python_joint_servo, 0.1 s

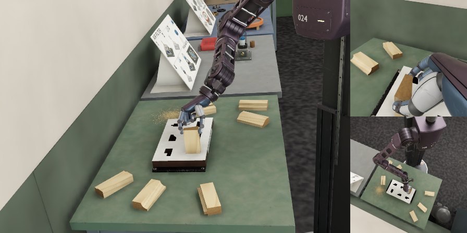R joints -5 56 -40 118 -14 -51 125, 401 -223 960, 38 42 -82, 75 -66 1, 29, tips 13 11 104, 13 68 105, 5 38 53, -8 36 47, -19 35 43. Torso joints 869. Base. Camera 969 761 1565, -42 -80 -44, -85 51 -12
arm.servo_j([-0.086, 0.981, -0.704, 2.060, -0.237, -0.893, 2.184])
arm.gripper.move(0.029)
arm.move_thumb(0.013, 0.011, 0.104)
arm.move_index(0.013, 0.068, 0.105)
arm.move_middle(0.005, 0.038, 0.053)
arm.move_ring(-0.008, 0.036, 0.047)
arm.move_little(-0.019, 0.035, 0.043)
torso.move(0.869)
base.move(0.000, 0.000, 0.000)

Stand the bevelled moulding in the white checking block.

arm.servo_j([-0.085, 0.988, -0.701, 2.074, -0.229, -0.902, 2.182])
arm.gripper.move(0.040)
arm.move_thumb(0.013, 0.001, 0.104)
arm.move_index(0.013, 0.076, 0.105)
arm.move_middle(0.005, 0.037, 0.055)
arm.move_ring(-0.008, 0.036, 0.048)
arm.move_little(-0.019, 0.035, 0.044)
